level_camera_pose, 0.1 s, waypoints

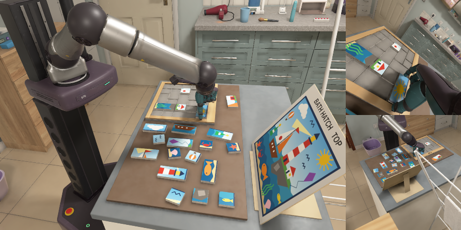R 85 541 786, 0 100 0, 20 0 98, 56, tips 15 -2 124, 15 93 125, 6 46 63, -10 43 55, -22 42 51. Camera 579, -3 58 81, 100 5 0
R521635446500600500520500598056t500500500i500500500m500500500r500500500l500500500

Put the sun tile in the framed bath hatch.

R521635447500600500520500598041t500508501i501492501m500499501l501500501
